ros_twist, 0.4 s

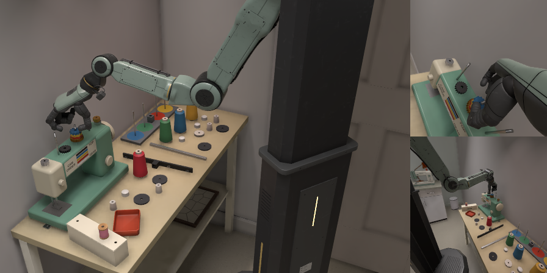R 476 505 270, 2 5 -100, 37 93 6, 29, tips 22 23 129, 22 89 130, 8 53 90, -13 48 79. Base. Camera -918 764 1102, 74 -41 -54, -48 -88 0

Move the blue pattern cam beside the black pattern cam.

twist: {linear: {x: 0.032, y: -0.039, z: -0.045}, angular: {x: -0.01, y: 0.01, z: 0.16}}
gripper: {position: 0.029}
thumb: {thumb_x: 0.000, thumb_y: 0.000, thumb_z: 0.000}
index: {index_x: 0.000, index_y: 0.000, index_z: 0.000}
middle: {middle_x: 0.000, middle_y: 0.000, middle_z: 0.000}
ring: {ring_x: 0.000, ring_y: 0.000, ring_z: 0.000}
cmd_vel: {linear: {x: 0.000, y: 0.000}, angular: {z: 0.000}}
